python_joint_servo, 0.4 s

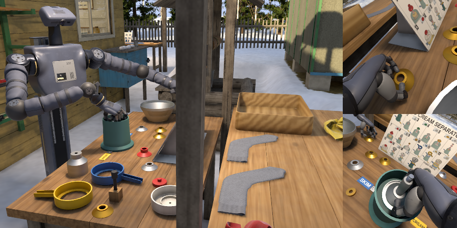R joints 59 24 -67 102 60 -63 32, 490 58 128, -20 22 -96, 73 68 1, 26, tips 16 18 106, 17 76 107, 6 44 75, -10 40 66, -21 39 60. L joints 33 68 -45 57 118 -51 -41, 523 540 12, -5 -30 -95, -99 17 0, 18, tips 17 -23 107, 17 -68 108, 6 -44 67, -9 -40 59, -21 -39 53. Torso joints 639. Base. Camera 1705 -782 614, -67 68 -29, 72 70 -1
right.servo_j([1.027, 0.426, -1.177, 1.786, 1.048, -1.092, 0.563])
right.gripper.move(0.026)
right.move_thumb(0.016, 0.018, 0.106)
right.move_index(0.017, 0.076, 0.107)
right.move_middle(0.006, 0.044, 0.075)
right.move_ring(-0.010, 0.040, 0.066)
right.move_little(-0.021, 0.039, 0.060)
left.servo_j([0.583, 1.178, -0.783, 0.988, 2.066, -0.884, -0.713])
left.gripper.move(0.018)
left.move_thumb(0.017, -0.023, 0.107)
left.move_index(0.017, -0.068, 0.108)
left.move_middle(0.006, -0.044, 0.067)
left.move_ring(-0.009, -0.040, 0.059)
left.move_little(-0.021, -0.039, 0.053)
torso.move(0.639)
base.move(0.000, 0.000, 0.000)

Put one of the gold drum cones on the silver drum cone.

right.servo_j([1.105, 0.416, -1.128, 1.814, 1.118, -1.181, 0.593])
right.move_index(0.017, 0.076, 0.108)
right.move_ring(-0.010, 0.040, 0.065)
left.servo_j([0.582, 1.299, -0.779, 1.200, 2.034, -0.869, -0.551])
left.gripper.move(0.004)
left.move_thumb(0.017, -0.031, 0.104)
left.move_index(0.018, -0.060, 0.104)
left.move_middle(0.006, -0.044, 0.063)
left.move_ring(-0.010, -0.041, 0.057)
left.move_little(-0.021, -0.040, 0.052)
